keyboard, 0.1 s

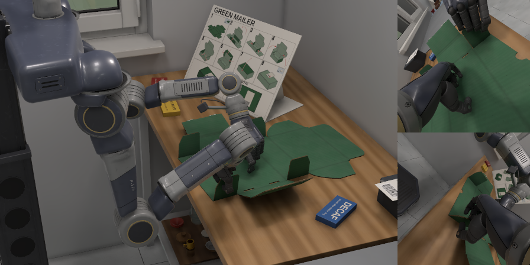R 59 927 1326, 16 98 7, -42 0 91, 12, tips 17 27 106, 18 65 107, 6 43 74, -10 40 66, -21 39 59. L 124 960 1482, 2 100 0, -42 1 91, 38, tips 15 -11 114, 15 -84 116, 6 -44 74, -10 -40 66, -21 -39 60. Base. Camera 1769, 0 50 87, 100 0 0

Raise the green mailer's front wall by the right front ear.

R> x5
